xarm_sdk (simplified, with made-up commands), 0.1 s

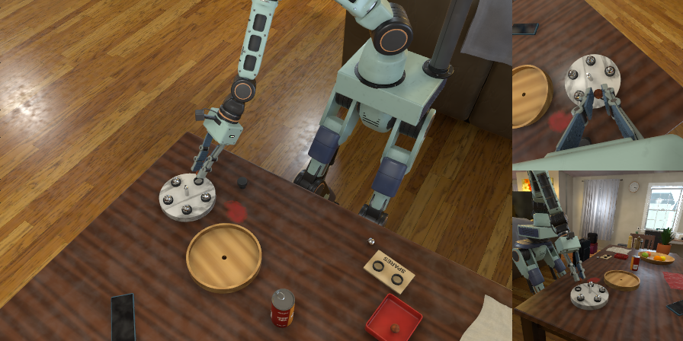R 529 -296 86, 53 -20 -83, -36 -93 0, 20. Camera 1171 373 1147, -52 -38 -76, -58 81 -1
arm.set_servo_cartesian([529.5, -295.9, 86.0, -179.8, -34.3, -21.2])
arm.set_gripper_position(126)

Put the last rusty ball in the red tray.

arm.set_servo_cartesian([531.9, -254.7, 107.0, -179.8, -34.3, -16.2])
arm.set_gripper_position(90)
